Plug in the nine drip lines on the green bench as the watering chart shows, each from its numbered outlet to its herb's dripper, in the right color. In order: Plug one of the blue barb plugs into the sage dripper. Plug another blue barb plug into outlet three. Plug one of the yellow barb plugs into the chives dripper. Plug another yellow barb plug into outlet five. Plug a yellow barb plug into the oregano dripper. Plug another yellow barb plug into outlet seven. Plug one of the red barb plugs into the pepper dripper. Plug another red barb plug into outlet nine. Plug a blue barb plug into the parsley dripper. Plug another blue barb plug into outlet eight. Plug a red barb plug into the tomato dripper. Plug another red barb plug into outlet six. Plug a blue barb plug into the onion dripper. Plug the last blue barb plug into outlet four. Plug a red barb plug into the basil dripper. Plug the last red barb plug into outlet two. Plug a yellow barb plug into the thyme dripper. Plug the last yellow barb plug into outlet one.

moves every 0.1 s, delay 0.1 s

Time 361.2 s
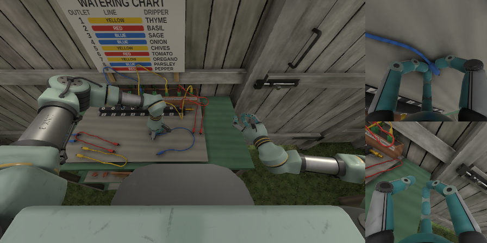C553 R579618349491522597600501509017t500466647i508504647m494503646e642574266 L465655351483598497490495401011t500528633i506499632m494500631e420561326 E500553

Lt500483491i476511475m523510476
Lt500486493
Lm524510476
L501491498501500498500
L504478498501501496500i476510475
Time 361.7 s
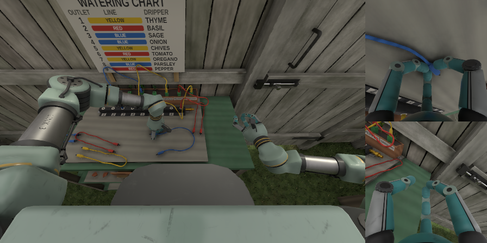C553 R579618349491522597600501509017t500466647i508504647m494503646e642574266 L465655350483598497490495401007t500524631i505501631m495500631e420561326 E500553

L508460497502501490500t500487493
L512443496501500484500
L514431495501498478500
L515424494500496473500
L514421493500495468500
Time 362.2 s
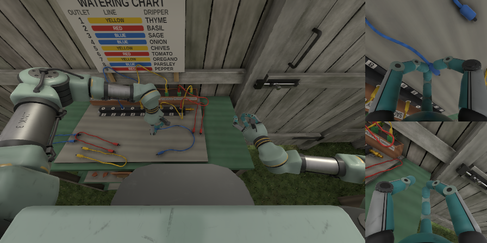C553 R579618349491522597600501509017t500466647i508504647m494503646e642574266 L469638350499600499490499400007t500524631i505501632m495500631e412553324 E500553

L513421493499494464500
L511420492498494462500
L510421492498494460500
L509421491498495459500
L508421490499497459500
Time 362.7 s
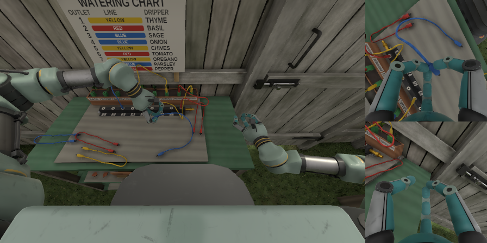C553 R580618349491522597600501509017t500466647i508504647m494503646e642574266 L476608347545589498498499400007t500524631i505501632m495500631e392549312 E500553

L507421490499499459500
L506421490500501460500
L506422491501502462500
L506422491503503464500e487513483
L505428493504503471500
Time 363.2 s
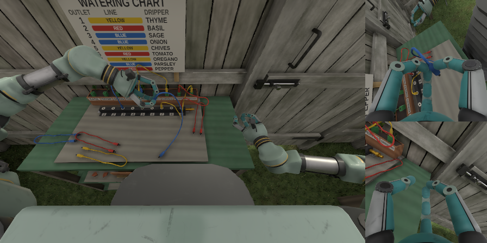C553 R580618349491522597600501509017t500466647i508504647m494503646e643574266 L480578344583556498498499400007t500524631i505501632m495500631e380555299 E500553

L505438494504503480500
L503450496
L502462497
L501469498
L501475498500500498500
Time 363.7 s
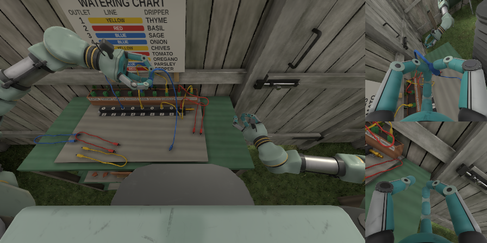C553 R580618349491522597600501509017t500466647i508504647m494503646e642574266 L482556342593537497495504400007t500524631i505501632m495500631e378555297 E500553

L500478498
L500480498
L500481498
L500482499
L500482499
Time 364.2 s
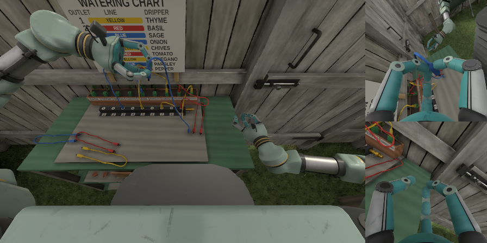C553 R580618349491522597600501509017t500466647i508504647m494503646e643574266 L482549342593536497496504400007t500524631i505501632m495500631e378552298 E500553

L500482499
L500483498
L500483498
L499484498
L499486499
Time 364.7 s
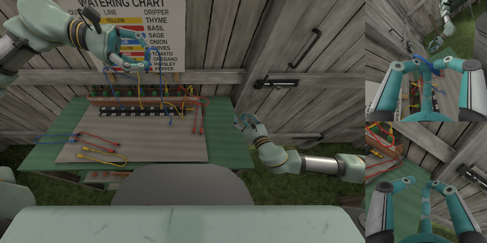C553 R580618349491522597600501509017t500466647i508504647m494503646e642574266 L482542342593536497495504400007t500524631i505501632m495500631e379549299 E500553

L500489499
hold
L500496498
hold
hold
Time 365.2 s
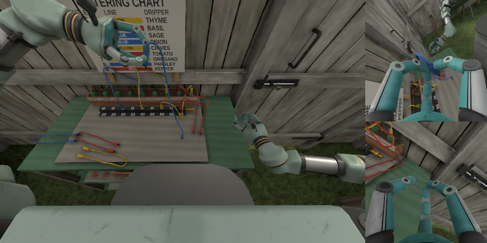C553 R580618349491522597600501509017t500466647i508504647m494503646e642574266 L482539342593536497495504400007t500524631i505501632m495500631e380547300 E500553

hold
hold
hold
L500500499
hold
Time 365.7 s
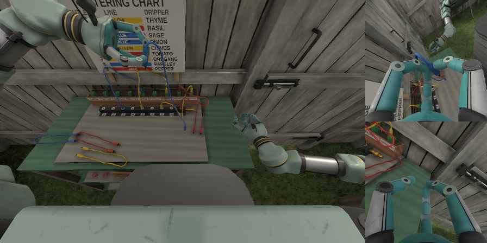C553 R580618349491522597600501509017t500466647i508504647m494503646e642574266 L482539342593536497495504400007t500524631i505501632m495500631e380547300 E500553

hold
hold
hold
hold
hold
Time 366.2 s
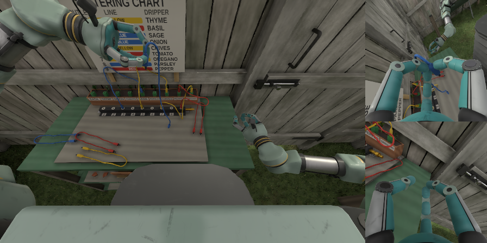C553 R580618349491522597600501509017t500466647i508504647m494503646e642574266 L482540342593536497496504400007t500524631i505501632m495500631e380547300 E500553

hold
hold
hold
hold
hold
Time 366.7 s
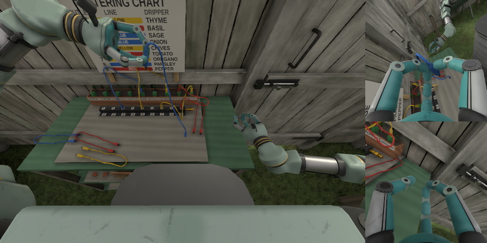C553 R580618349491522597600501509017t500466647i508504647m494503646e642574266 L482540342593536497495504400007t500524631i505501632m495500631e380547300 E500553

hold
hold
hold
hold
hold
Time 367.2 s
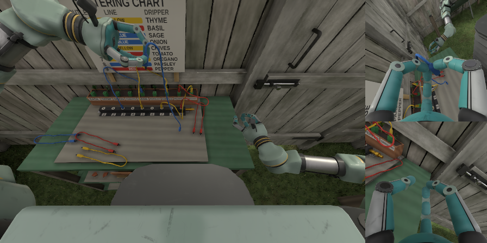C553 R580618349491522597600501509017t500466647i508504647m494503646e642574266 L482540342593536497495504400007t500524631i505501632m495500631e380547300 E500553

hold
hold
hold
hold
hold
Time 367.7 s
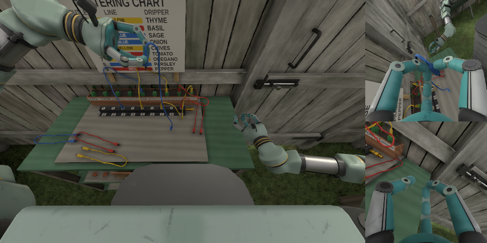C553 R580618349491522597600501509017t500466647i508504647m494503646e642574266 L482540342593536497495504400007t500524631i505501632m495500631e380547300 E500553

hold
hold
hold
hold
hold
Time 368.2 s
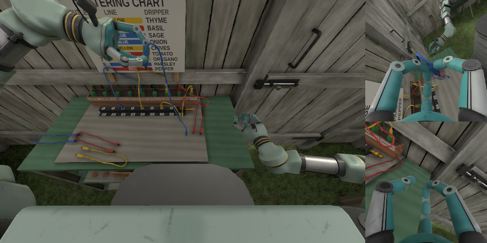C553 R580618349491522597600501509017t500466647i508504647m494503646e642574266 L482540342593536497495504400007t500524631i505501632m495500631e380547300 E500553

hold
hold
hold
hold
hold
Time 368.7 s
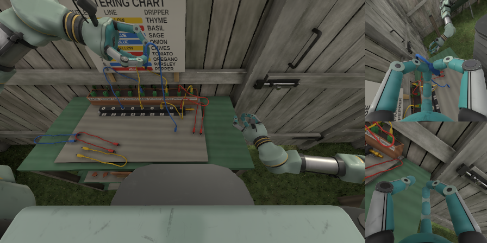C553 R580618349491522597600501509017t500466647i508504647m494503646e642574266 L482540342593536497495504400007t500524631i505501632m495500631e380547300 E500553

hold
hold
hold
hold
hold
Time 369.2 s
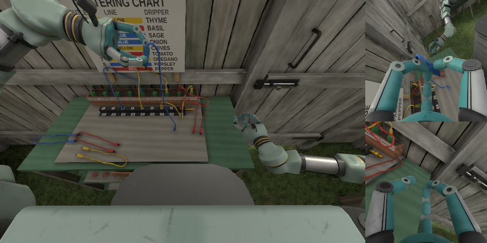C553 R580618349491522597600501509017t500466647i508504647m494503646e642574266 L482540342593536497495504400007t500524631i505501632m495500631e380547300 E500553

hold
hold
hold
hold
hold
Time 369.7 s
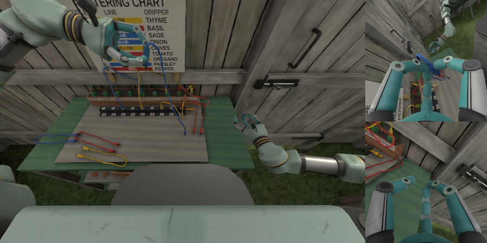C553 R580618349491522597600501509017t500466647i508504647m494503646e642574266 L482540342593536497495504400007t500524631i505501632m495500631e380547300 E500553

hold
hold
hold
hold
hold
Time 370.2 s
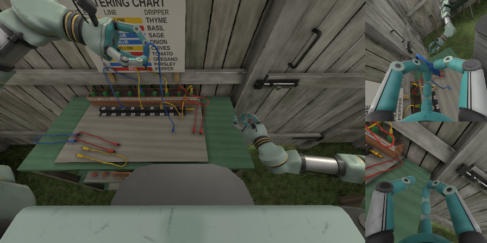C553 R580618349491522597600501509017t500466647i508504647m494503646e642574266 L482540342593536497495504400007t500524631i505501632m495500631e380547300 E500553

hold
hold
hold
hold
hold
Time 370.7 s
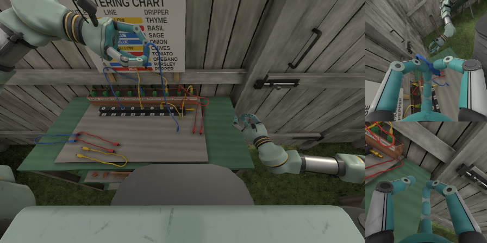C553 R580618349491522597600501509017t500466647i508504647m494503646e642574266 L482540342593536497495504400007t500524631i505501632m495500631e380547300 E500553

hold
hold
hold
hold
hold
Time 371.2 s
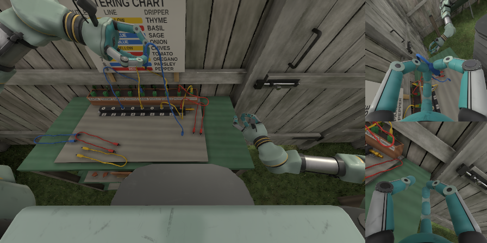C553 R580618349491522597600501509017t500466647i508504647m494503646e642574266 L482540342593536497495504400007t500524631i505501632m495500631e380547300 E500553

hold
hold
hold
hold
hold
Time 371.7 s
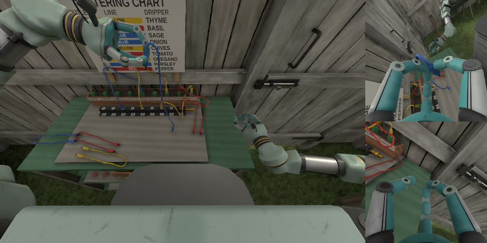C553 R580618349491522597600501509017t500466647i508504647m494503646e642574266 L482540342593536497495504400007t500524631i505501632m495500631e380547300 E500553

hold
hold
hold
hold
hold
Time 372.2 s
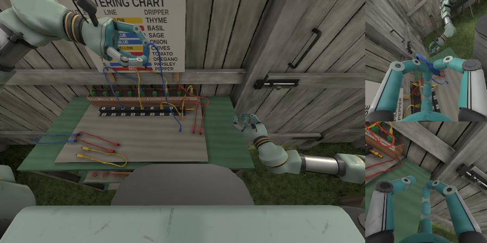C553 R580618349491522597600501509017t500466647i508504647m494503646e642574266 L482540342593536497495504400007t500524631i505501632m495500631e380547300 E500553

hold
hold
hold
hold
hold
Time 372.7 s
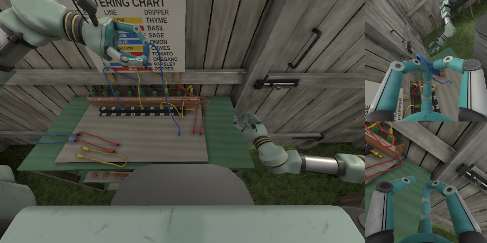C553 R580618349491522597600501509017t500466647i508504647m494503646e642574266 L482540342593536497495504400007t500524631i505501632m495500631e380547300 E500553

hold
hold
hold
hold
hold
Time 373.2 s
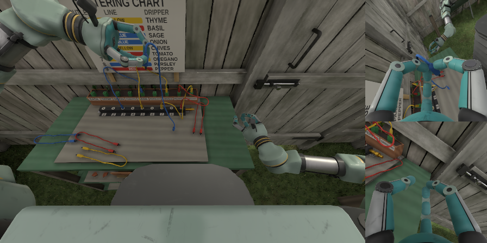C553 R580618349491522597600501509017t500466647i508504647m494503646e642574266 L482540342593536497495504400007t500524631i505501632m495500631e380547300 E500553

hold
hold
hold
hold
hold
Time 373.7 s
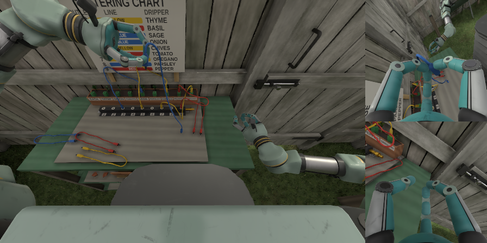C553 R580618349491522597600501509017t500466647i508504647m494503646e642574266 L482540342593536497495504400007t500524631i505501632m495500631e380547300 E500553

hold
hold
hold
hold
hold
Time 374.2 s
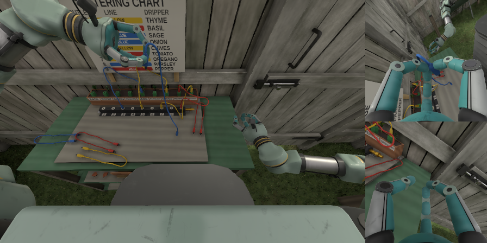C553 R580618349491522597600501509017t500466647i508504647m494503646e642574266 L482540342593536497495504400007t500524631i505501632m495500631e380547300 E500553

hold
hold
hold
hold
hold
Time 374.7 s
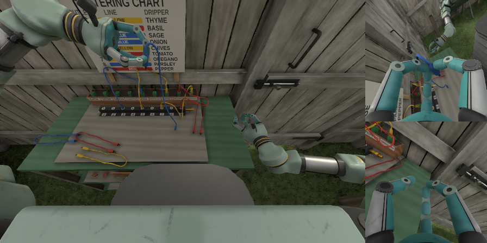C553 R580618349491522597600501509017t500466647i508504647m494503646e642574266 L482540342593536497495504400007t500524631i505501632m495500631e380547300 E500553

hold
hold
hold
hold
hold
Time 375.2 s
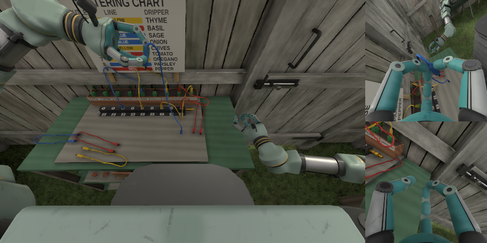C553 R580618349491522597600501509017t500466647i508504647m494503646e642574266 L482540342593536497495504400007t500524631i505501632m495500631e380547300 E500553

hold
hold
hold
hold
hold
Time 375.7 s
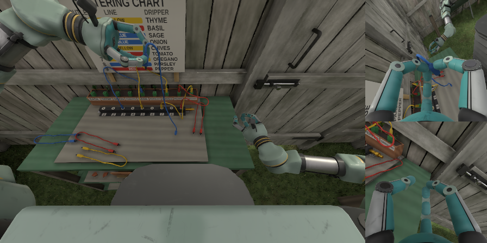C553 R580618349491522597600501509017t500466647i508504647m494503646e642574266 L482540342593536497495504400007t500524631i505501632m495500631e380547300 E500553

hold
hold
hold
hold
hold
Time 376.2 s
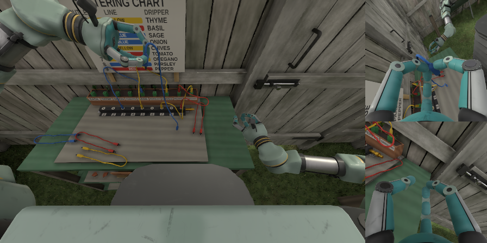C553 R580618349491522597600501509017t500466647i508504647m494503646e642574266 L482540342593536497495504400007t500524631i505501632m495500631e380547300 E500553

hold
hold
hold
hold
hold
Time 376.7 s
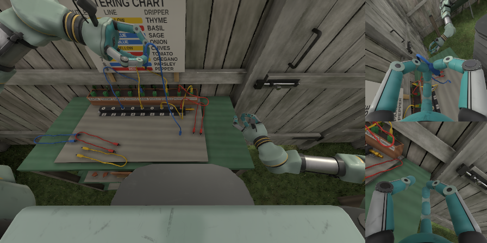C553 R580618349491522597600501509017t500466647i508504647m494503646e642574266 L482540342593536497495504400007t500524631i505501632m495500631e380547300 E500553

hold
hold
hold
hold
hold
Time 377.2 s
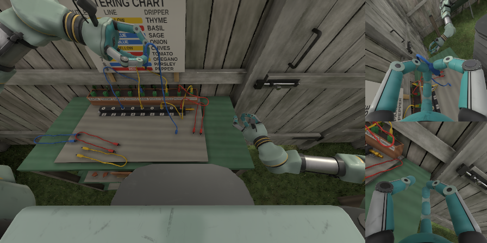C553 R580618349491522597600501509017t500466647i508504647m494503646e642574266 L482540342593536497495504400007t500524631i505501632m495500631e380547300 E500553

hold
hold
hold
hold
hold
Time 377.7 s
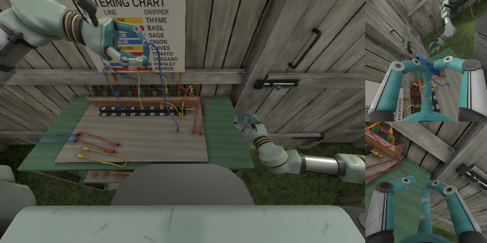C553 R580618349491522597600501509017t500466647i508504647m494503646e642574266 L482540342593536497495504400007t500524631i505501632m495500631e380547300 E500553

hold
hold
hold
hold
hold
R488499495501495500500 L500498498
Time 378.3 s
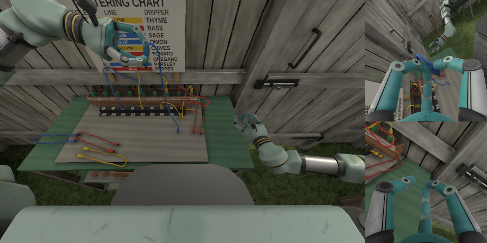C553 R580618349491522597600501509017t500466647i508504647m494503646e642574266 L482540342593536497495504400007t500524631i505501632m495500631e380547300 E500553

R475501491502489501500 L500496498
R457505485502484501500 L500494498
R445509482502481502500 L500493498
R437513480502480502500 L500491499
R433515480502480502500 L500490499e502493502
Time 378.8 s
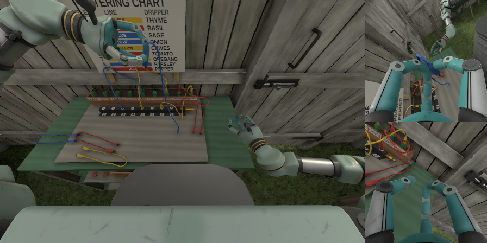C553 R569619346478520595598501522017t500466647i508504647m494503646e641576267 L482539342593536497495504400007t500524631i505501632m495500631e380547300 E500553

R432516481502481502500 L500489499
R431516481502481502500 L500489498
R431516483503482502500e470531531 L499490498
R430516484502483502500 L499491498
R430516487502484502500 L500492499
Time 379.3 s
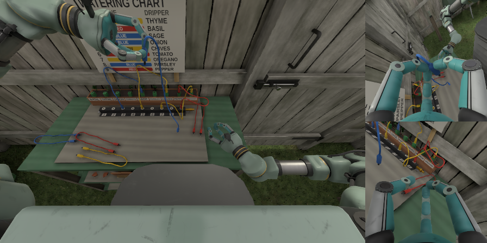C553 R543626339455517588589503545017t500466647i508504647m494503646e633588276 L482536342593536497495504400007t500524631i505501632m495500631e380545300 E500553

R430514489502485502500 L500493499
R435512494502488501500
R442510498501491501500
R457509505
R471509509
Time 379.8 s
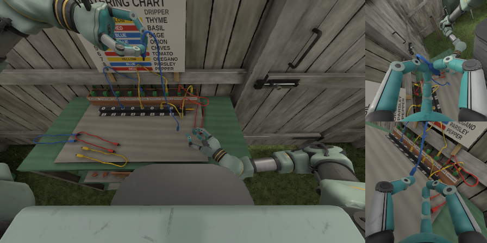C553 R517631336439513578579503561017t500466647i508504647m494503646e619599288 L482533342593536497495504400007t500524631i505501632m495500631e381543300 E500553

R484508510
R492506509
hold
hold
hold
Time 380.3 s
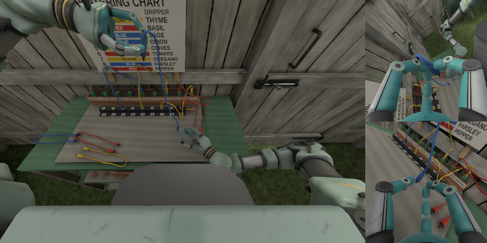C553 R509634339438513577578503562017t500466647i508504647m494503646e612603292 L482533342593535497495504400007t500524631i505501632m495500631e381543300 E500553

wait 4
R501499499 L502499499
hold
hold
hold
R501499499
hold
hold
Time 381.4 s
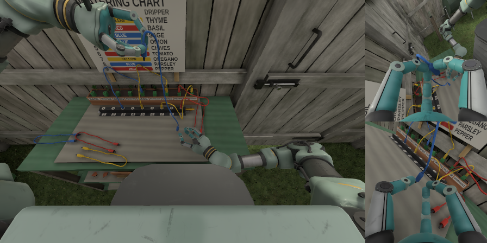C553 R509635340438513577578503562017t500466647i508504647m494503646e612603292 L482533342593535497495504400007t500524631i505501632m495500631e381544300 E500553

R494500505496499500500
R487501512493498500500
R483502517493498500500
R483502518
R487502514
R490501511
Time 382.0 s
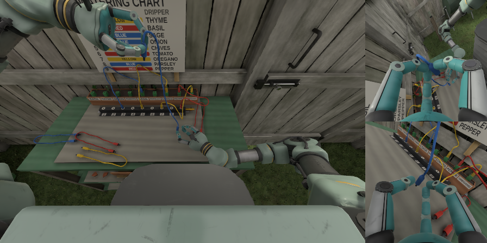C553 R505636344436518575577507563017t500466647i508504647m494503646e609601296 L482533342593535497495504400007t500524631i505501632m495500631e381544300 E500553

R494501506
R496500504
R498499501 L501498498
hold
hold
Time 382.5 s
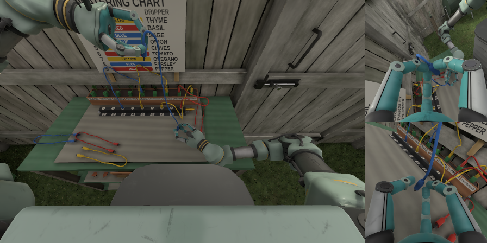C553 R503636347436519575577508564017t500466647i508504647m494503646e606601299 L482533342593535497495504400007t500524631i505501632m495500631e381544300 E500553

hold
R499498499t500505500i496498500m503499501
R498498498
R497498498t500505500i496498499
Rt500505500
Rt500505500
Rt500505500
